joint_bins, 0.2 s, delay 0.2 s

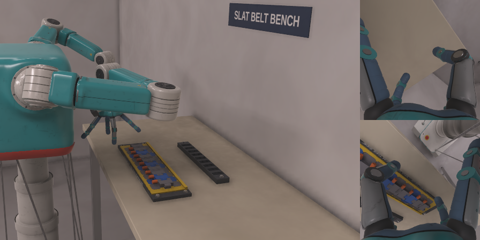R joints 78 30 -68 131 84 -97 25, 257 -63 128, 1 0 -100, 0 100 0, 90, tips 0 -51 123, 92 0 113, 0 52 123, -96 0 108. L joints 77 99 -89 130 -89 68 -132, 325 399 106, 1 0 -100, -100 -1 -1, 62, tips 0 37 123, 97 0 108, 0 -38 123, -96 0 108. Torso joints 471. Base. Camera 8 -1377 586, 34 90 -29, 94 -35 3

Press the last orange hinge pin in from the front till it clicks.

128 128 128 128 128 128 128 181 128 128 128 128 128 128 128 128 128 128 128 128 128 128 128 128 128 128 128 125 128 128 128 128 128 128 128 128 128 128 128 128 128 128 128 128
